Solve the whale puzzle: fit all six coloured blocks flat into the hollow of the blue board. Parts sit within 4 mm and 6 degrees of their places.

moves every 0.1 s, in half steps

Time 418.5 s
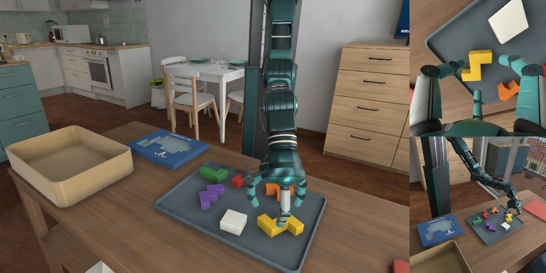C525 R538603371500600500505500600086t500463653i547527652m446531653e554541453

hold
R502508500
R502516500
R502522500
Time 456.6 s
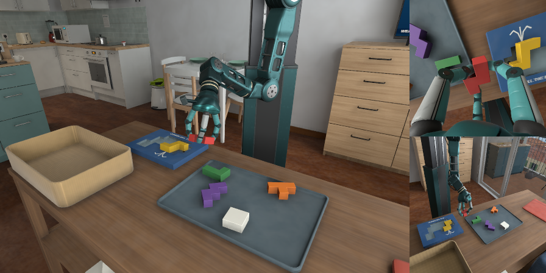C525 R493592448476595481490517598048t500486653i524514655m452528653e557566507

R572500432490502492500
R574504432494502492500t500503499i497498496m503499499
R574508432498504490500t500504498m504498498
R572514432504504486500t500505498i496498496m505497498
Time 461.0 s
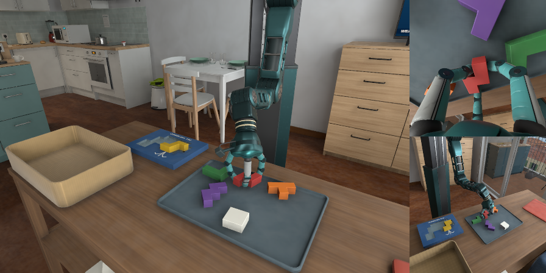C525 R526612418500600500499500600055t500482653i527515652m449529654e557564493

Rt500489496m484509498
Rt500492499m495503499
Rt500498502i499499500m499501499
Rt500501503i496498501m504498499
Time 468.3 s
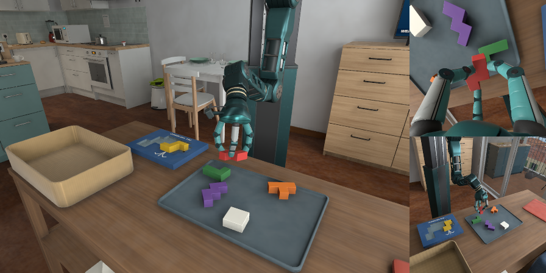C525 R514592429487597482498518598047t500487652i524514654m452527653e560566503

R428482570491494516500
R424492568500496512500
R422498567506496510500
R424502568510496508500
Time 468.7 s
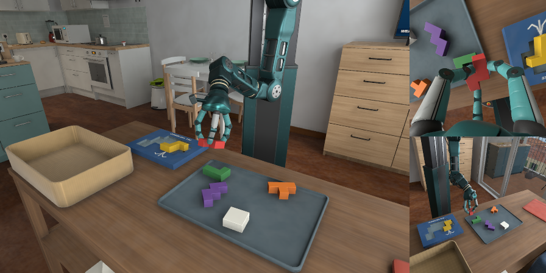C525 R498590444478595478493521597047t500487652i524514654m452527653e559566507

R424504568512496504500
R424510568514496500500
R424520564518494491500
R428530560521494483500
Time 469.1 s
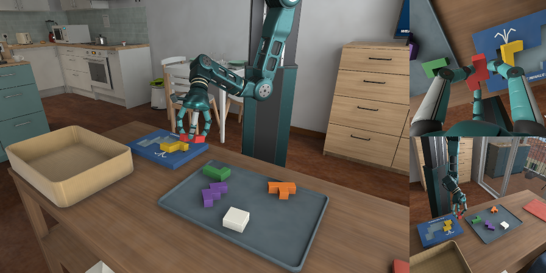C525 R482592459480597486489512599047t500487652i524514654m452527653e548564505

R440530550519496483500
R455524537514498486500
R473516525508498490500
R485510517506498496500
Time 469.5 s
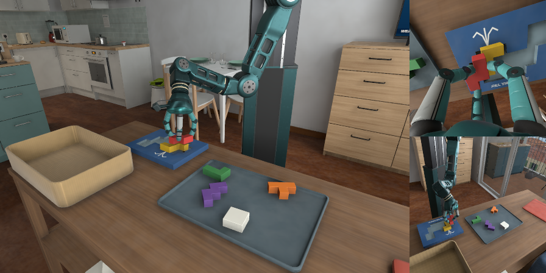C525 R472598468491600496487503599047t500487652i524514654m452527653e536560504

R492506506
R496502502502500500500
R498500502
R498500502
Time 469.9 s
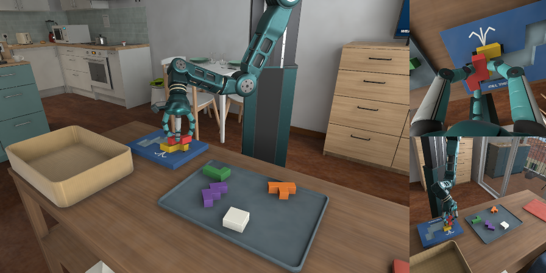C525 R470598469492600498486501599047t500487652i524514654m452527653e534559504

hold
hold
hold
R500502498
R500508500502500500500
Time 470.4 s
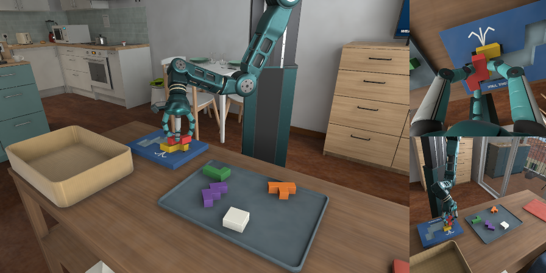C525 R470599469492600498486501599047t500487652i524514654m452527653e534559504

R500510500
R500510500502500500500
R500510500
R502510500
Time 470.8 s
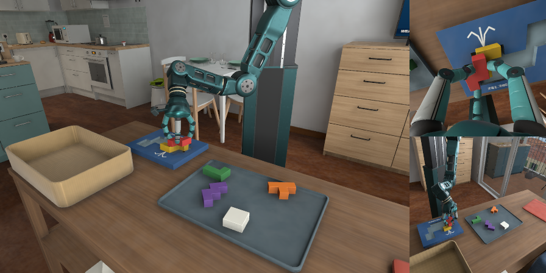C525 R470601469492600499486500599047t500487652i524514654m452527653e534559504

R502510500
R502514500
R500516500
R498500500500500500500
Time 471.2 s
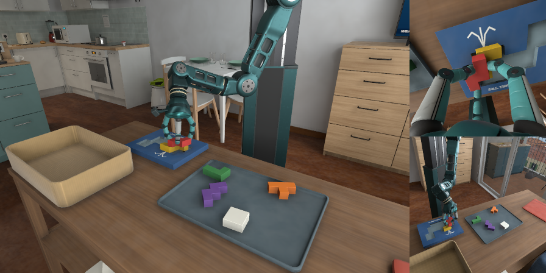C525 R470602469491600499486500599047t500488651i524514654m452528653e535559504

R500500500
R500502498500500498500
hold
hold
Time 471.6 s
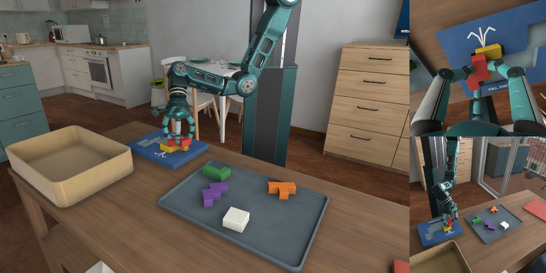C525 R470601469491600499486500599047t500487651i524514654m452527653e535559504

hold
R500496500
R500490500
R500486500
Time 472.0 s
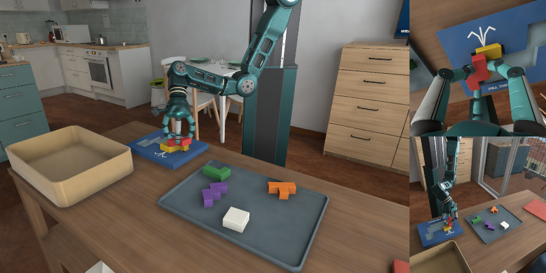C525 R470601469491600499486500599047t500487651i524514654m452527653e535559504

R500486500
hold
R500496500
hold
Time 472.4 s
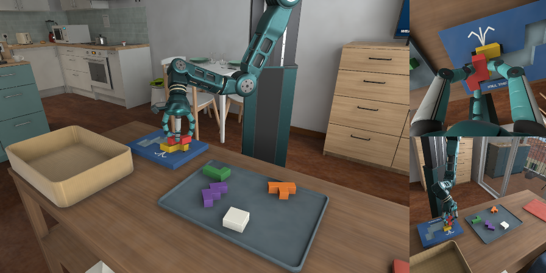C525 R470599469491600499486500599047t500487651i524514654m452527653e534559504

hold
hold
R502504498504500496500
R504508498508500494500
R502506498
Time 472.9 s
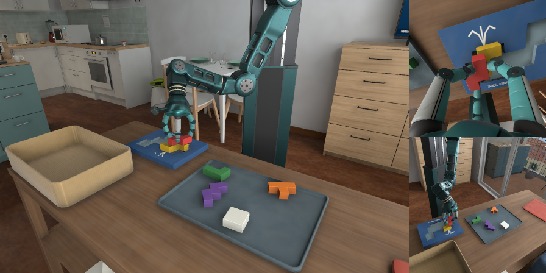C525 R471600469494600501486498599047t500487651i524514654m452527653e533559503

R502506500
R500506500
R502508500
R500510500
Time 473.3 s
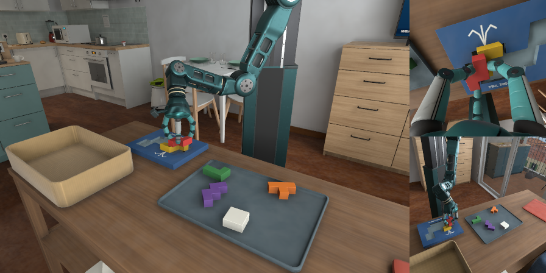C525 R471601469494600502486497599047t500487651i524514654m452527653e533559503

R500510500
R500514500
R498500500500500500500
R500498500
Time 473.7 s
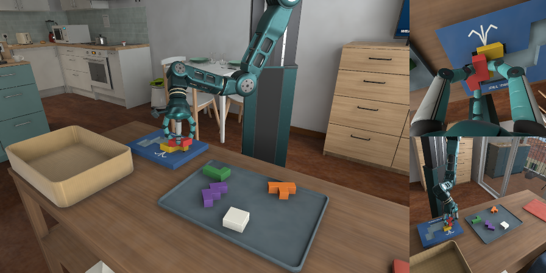C525 R471601469493600502486497599047t500488651i524514654m452528653e534559503

hold
hold
hold
hold
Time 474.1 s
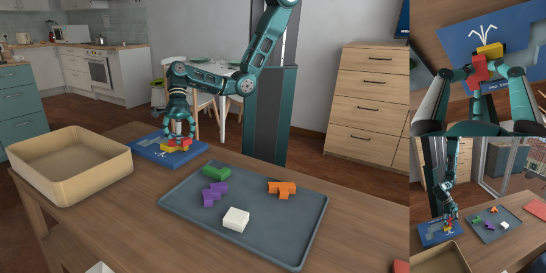C525 R471601469493600502486497599047t500488651i524514654m452528653e534559503

R500496500
R500492500
R500488500
R500488500
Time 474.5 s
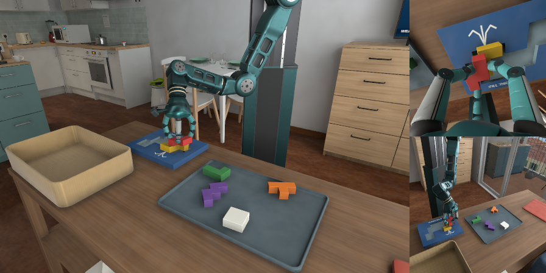C525 R471600469493600502486497599047t500488651i524514654m452528653e534559503

hold
hold
hold
R500502502502498498500
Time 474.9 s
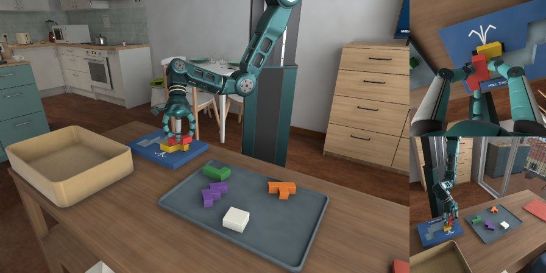C525 R471599469494600502486497599047t500488651i524514654m452528653e533559503

R498504502502498496500
R498508502500498498500
R498510500
R500510500
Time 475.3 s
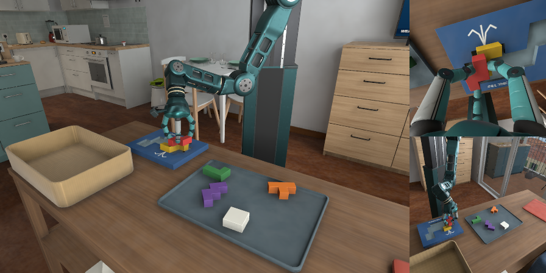C525 R470601469495600502485497599047t500488651i524514654m452528653e532558503

R500508500
R502510500
R502512500
R500514500
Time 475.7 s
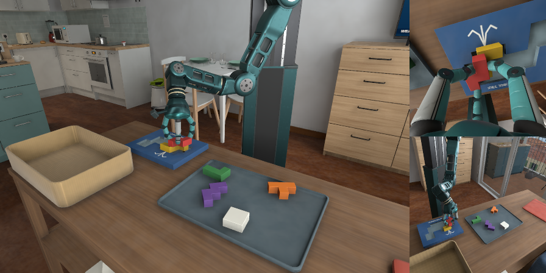C525 R470602469494600502485497599047t500488651i524514654m452528653e533558503

R500500500
Rt500502502i495497498m506497499
Rt500504503i492495496m509495498
Rt500508502i489494494m512493498
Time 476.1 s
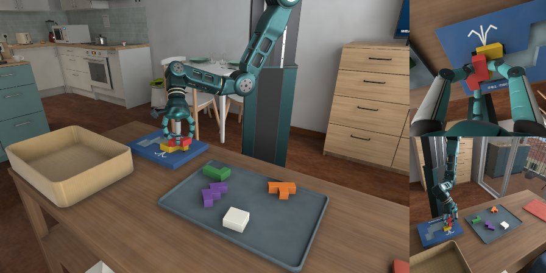C525 R470601469495600502485497599049t500486654i525514654m452528653e533558503

R500502500t500511500i486492493m515491498
Rt500514496i483490492m518490498
R500502500t500517490i482489492m521488497
R500498500
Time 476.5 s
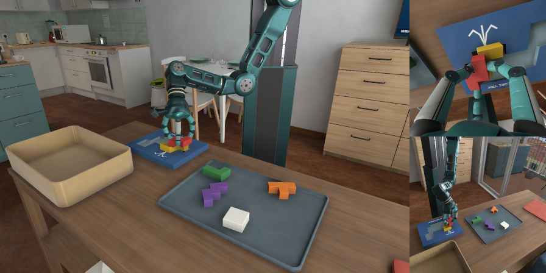C525 R471601469495600502485497599047t500487657i524514652m452528652e533558503

R500494500
R500490500
R500490500
hold
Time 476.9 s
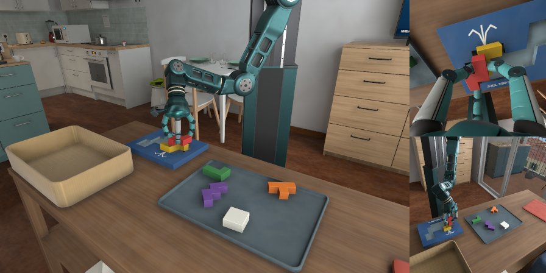C525 R471600469495600502485497599047t500487655i524514652m453527652e532558503

hold
R500498500
hold
R504496496
R518488487496502504500
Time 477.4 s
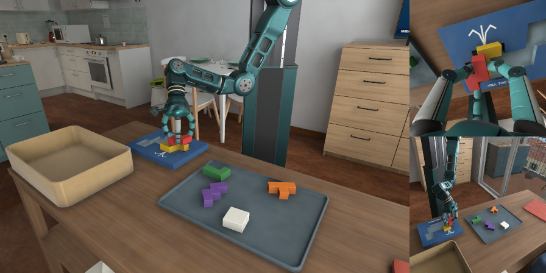C525 R471599469495600502485497599047t500487655i524514652m453527652e532558503

R535476473488502512500
R555466456481504521500
R568462446477506523500
R576468440477506519500
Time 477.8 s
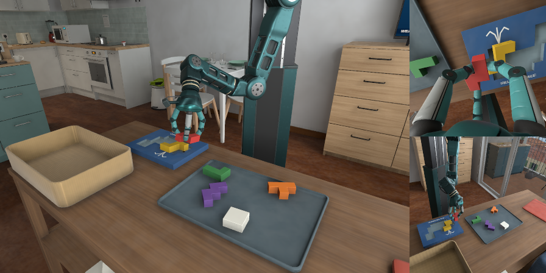C525 R481593460482598490488507599047t500487655i524514652m453527652e546563504

R576478436478506511500
R574490434484506501500
R572498432488504494500
R574502432492504492500
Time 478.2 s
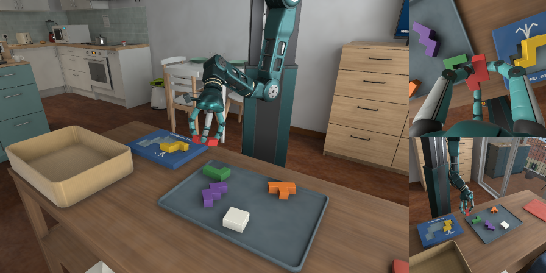C525 R497590445478595479491519598047t500487655i524514652m453527652e558566507

R574504432494506490500
R574510432502506486500
R572518430511506482500
R566528430525506475500
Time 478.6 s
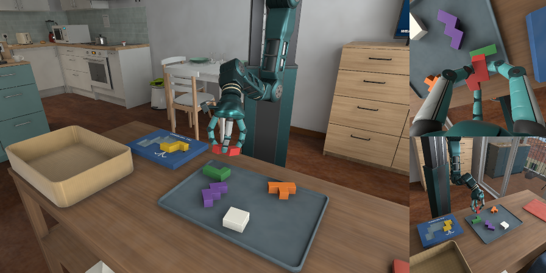C525 R513592431487598482498518598047t500487655i524514652m453527652e560566503

R558534436531506475500
R546532446529504479500
R535524463522504485500
R523514477514502492500
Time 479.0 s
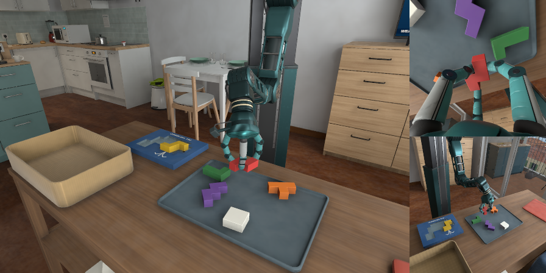C525 R524599420502600504503496600047t500487655i524514652m453527652e555562489

R516508487506502496500
R508504494502500498500
R502504498
hold
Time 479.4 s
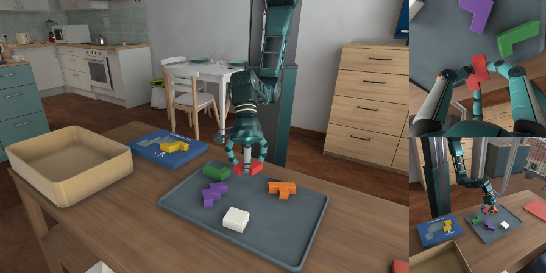C525 R526600418504600507503493600047t500487655i524514652m453527652e554562487

hold
hold
R500500500
R500506500
R500510500
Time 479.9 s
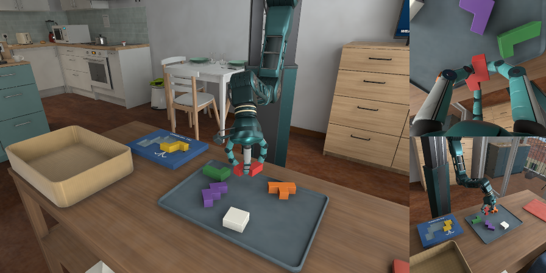C525 R526601418504600507503493600047t500487655i524514652m453527652e555562487

R500512500
R500512500
R500512500
R500510500500502500500
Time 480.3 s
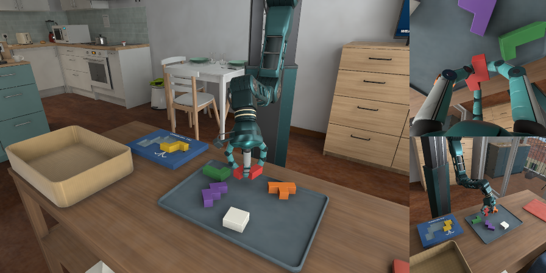C525 R526604418504600507503493600047t500487655i524514652m453527652e555562488

R500510500
R500512500
R500512500
R500510500
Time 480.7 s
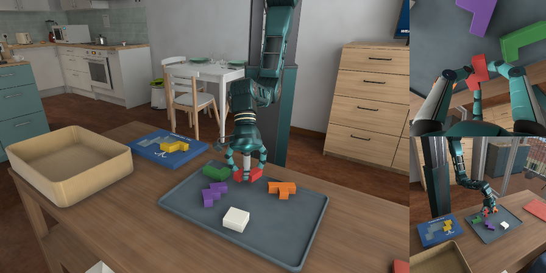C525 R526606418504600507504493600047t500487655i524514652m453527652e555562488

R500510500
R500512500
R500512500
R500510500
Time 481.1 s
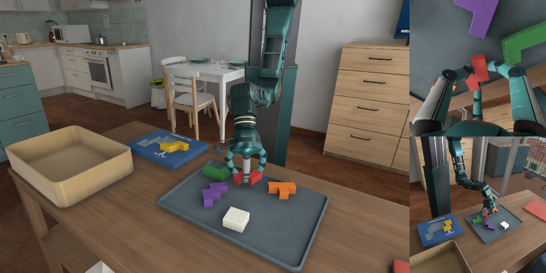C525 R526609418504600507504493600047t500487655i524514652m453527652e555562488

R500510502
R500512502
R500512500
hold
